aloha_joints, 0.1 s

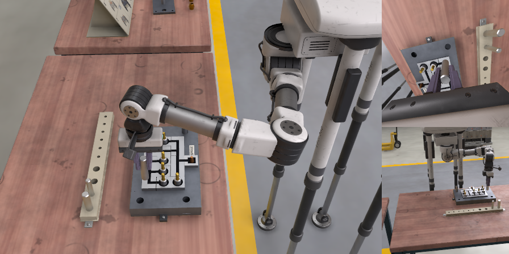R joints -83 95 78 102 -97 -100 72, 664 261 1003, 1 0 -100, 100 -5 1, 20. Torso joints 639. Base. Camera 582 1038 1895, -4 -71 -70, -100 7 -1
[-1.447, 1.662, 1.370, 1.782, -1.699, -1.740, 1.262, 0.18, 0.639, 0.000, 0.000, 0.000]

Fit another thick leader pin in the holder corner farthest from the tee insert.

[-1.646, 1.697, 1.369, 1.925, -1.761, -1.712, 1.311, 0.00, 0.640, 0.000, 0.000, 0.000]
